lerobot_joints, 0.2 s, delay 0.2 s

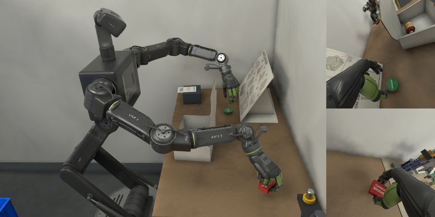R joints 67 23 -63 47 30 -70 64, 695 -300 60, 0 -1 -100, 79 -61 0, 35, tips 15 18 124, 24 68 125, 6 69 125, -10 41 58, -21 40 52. L joints 82 59 -94 75 120 -55 -59, 537 326 96, 0 0 -100, -48 88 0, 57, tips 15 -11 125, 23 -83 126, 6 -83 125, -10 -40 66, -21 -39 60. Torso joints 384. Base. Camera 570 -1181 884, -23 85 -48, 97 21 -11
{"right_j1.pos": 67.4, "right_j2.pos": 23.3, "right_j3.pos": -63.2, "right_j4.pos": 47.4, "right_j5.pos": 30.1, "right_j6.pos": -69.6, "right_j7.pos": 64.1, "right_grip.pos": 37, "right_thumb_x.pos": 14.9, "right_thumb_y.pos": 18.4, "right_thumb_z.pos": 124.4, "right_index_x.pos": 24.2, "right_index_y.pos": 68.4, "right_index_z.pos": 125.4, "right_middle_x.pos": 6.5, "right_middle_y.pos": 68.8, "right_middle_z.pos": 125.1, "right_ring_x.pos": -9.5, "right_ring_y.pos": 40.6, "right_ring_z.pos": 57.7, "right_little_x.pos": -21.3, "right_little_y.pos": 40.0, "right_little_z.pos": 52.2, "left_j1.pos": 81.5, "left_j2.pos": 59.4, "left_j3.pos": -93.8, "left_j4.pos": 74.8, "left_j5.pos": 120.3, "left_j6.pos": -54.9, "left_j7.pos": -58.8, "left_grip.pos": 60, "left_thumb_x.pos": 15.0, "left_thumb_y.pos": -10.8, "left_thumb_z.pos": 124.5, "left_index_x.pos": 23.5, "left_index_y.pos": -83.0, "left_index_z.pos": 125.7, "left_middle_x.pos": 6.3, "left_middle_y.pos": -83.0, "left_middle_z.pos": 125.4, "left_ring_x.pos": -9.6, "left_ring_y.pos": -40.0, "left_ring_z.pos": 66.3, "left_little_x.pos": -21.1, "left_little_y.pos": -39.1, "left_little_z.pos": 59.8, "t1.pos": 384.0, "forward.pos": 0.0, "left.pos": 0.0, "turn_left.pos": 0.0}

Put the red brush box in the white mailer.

{"right_j1.pos": 64.8, "right_j2.pos": 37.7, "right_j3.pos": -59.8, "right_j4.pos": 75.6, "right_j5.pos": 36.4, "right_j6.pos": -77.3, "right_j7.pos": 57.6, "right_grip.pos": 21, "right_thumb_x.pos": 15.7, "right_thumb_y.pos": 31.7, "right_thumb_z.pos": 122.0, "right_index_x.pos": 23.2, "right_index_y.pos": 62.8, "right_index_z.pos": 124.3, "right_middle_x.pos": 6.2, "right_middle_y.pos": 62.8, "right_middle_z.pos": 123.1, "right_ring_x.pos": -10.5, "right_ring_y.pos": 41.4, "right_ring_z.pos": 56.9, "right_little_x.pos": -21.6, "right_little_y.pos": 41.7, "right_little_z.pos": 50.7, "left_j1.pos": 81.5, "left_j2.pos": 59.4, "left_j3.pos": -93.8, "left_j4.pos": 74.7, "left_j5.pos": 120.3, "left_j6.pos": -54.9, "left_j7.pos": -58.8, "left_grip.pos": 60, "left_thumb_x.pos": 14.9, "left_thumb_y.pos": -10.6, "left_thumb_z.pos": 124.8, "left_index_x.pos": 23.4, "left_index_y.pos": -83.0, "left_index_z.pos": 125.8, "left_middle_x.pos": 6.3, "left_middle_y.pos": -83.4, "left_middle_z.pos": 125.4, "left_ring_x.pos": -9.6, "left_ring_y.pos": -40.0, "left_ring_z.pos": 66.4, "left_little_x.pos": -20.9, "left_little_y.pos": -39.1, "left_little_z.pos": 59.9, "t1.pos": 384.0, "forward.pos": 0.0, "left.pos": 0.1, "turn_left.pos": 0.0}
